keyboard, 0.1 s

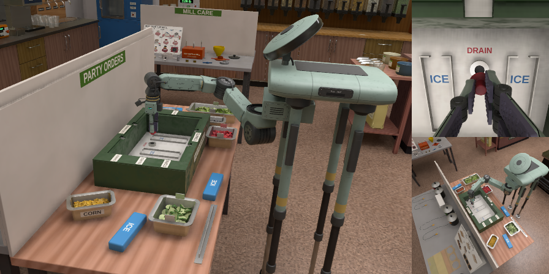R -230 724 1735, 0 100 0, 16 0 99, 13. Base. Camera 829, 2 40 92, 100 -5 0

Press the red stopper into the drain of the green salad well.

> f7 x13
